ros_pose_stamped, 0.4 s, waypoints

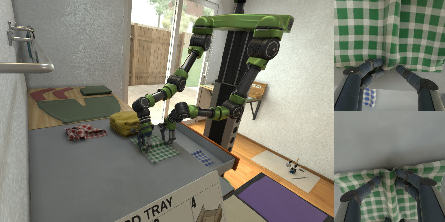R 663 -17 837, 0 0 -100, -10 -100 0, 31, tips 0 -26 145, 12 23 146, -12 21 146. L 513 -5 837, 9 -1 -100, -10 -100 0, 26, tips 0 23 144, 12 -22 146, -12 -18 146. Base. Camera 1165 635 1382, -65 -67 -36, -74 66 12
right_pose: {position: {x: 0.6630, y: -0.0174, z: 0.8374}, orientation: {x: -0.999, y: 0.050, z: 0.001, w: 0.000}}
right_gripper: {position: 0.0306}
right_thumb: {thumb_x: 0.0000, thumb_y: -0.0258, thumb_z: 0.1453}
right_index: {index_x: 0.0115, index_y: 0.0229, index_z: 0.1460}
right_middle: {middle_x: -0.0115, middle_y: 0.0210, middle_z: 0.1461}
left_pose: {position: {x: 0.5127, y: -0.0051, z: 0.8373}, orientation: {x: 0.998, y: -0.048, z: 0.046, w: 0.004}}
left_gripper: {position: 0.0261}
left_thumb: {thumb_x: 0.0000, thumb_y: 0.0232, thumb_z: 0.1444}
left_index: {index_x: 0.0115, index_y: -0.0221, index_z: 0.1464}
left_middle: {middle_x: -0.0115, middle_y: -0.0179, middle_z: 0.1458}
base: {forward: 0.0000, left: 0.0000, turn_left: 0.000}

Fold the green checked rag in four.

right_pose: {position: {x: 0.6631, y: -0.0111, z: 0.8354}, orientation: {x: -0.999, y: 0.050, z: 0.002, w: 0.000}}
right_gripper: {position: 0.0715}
right_thumb: {thumb_x: 0.0000, thumb_y: -0.0388, thumb_z: 0.1453}
right_index: {index_x: 0.0115, index_y: 0.0489, index_z: 0.1453}
right_middle: {middle_x: -0.0115, middle_y: 0.0509, middle_z: 0.1442}
left_pose: {position: {x: 0.5127, y: 0.0017, z: 0.8352}, orientation: {x: 0.998, y: -0.047, z: 0.045, w: 0.003}}
left_gripper: {position: 0.0816}
left_thumb: {thumb_x: 0.0000, thumb_y: 0.0508, thumb_z: 0.1444}
left_index: {index_x: 0.0115, index_y: -0.0462, index_z: 0.1456}
left_middle: {middle_x: -0.0115, middle_y: -0.0486, middle_z: 0.1453}
